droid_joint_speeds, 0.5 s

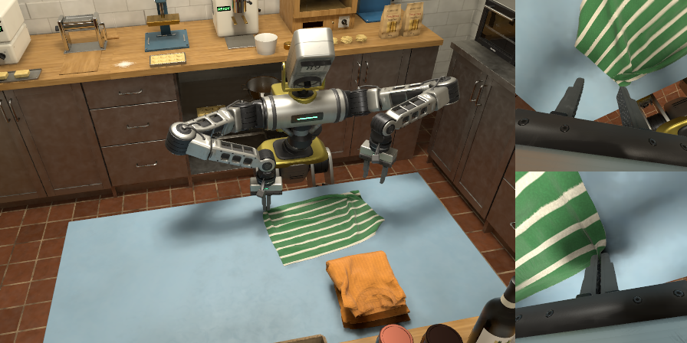R joints 110 53 -126 143 -98 69 98, 264 -182 842, 0 0 -100, -17 -99 0, 3. L joints 125 52 -111 127 -69 83 26, 333 182 975, 1 0 -100, -70 -71 0, 50. Torso joints 348. Base. Camera 1424 -397 1932, -78 12 -62, 18 98 -2

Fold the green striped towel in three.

[0.00, 0.00, 0.00, 0.00, 0.00, 0.00, 0.00, 0.96, -0.10, -0.24, 0.06, -0.15, -0.05, -0.15, 0.12, 0.61, 0.000, 0.000, 0.000, 0.000]
